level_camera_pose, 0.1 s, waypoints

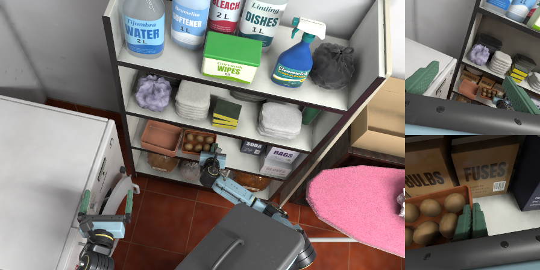R 213 1583 711, 17 47 87, 98 -9 -15, 4. L -162 1089 324, 2 22 98, 99 -10 0, 110. Camera 1694, 9 90 43, 100 -10 0
R553896428517547587598491485004 L460772331502522598599490500110

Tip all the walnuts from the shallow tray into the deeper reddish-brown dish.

R542885429521539590596472490000 L459772331
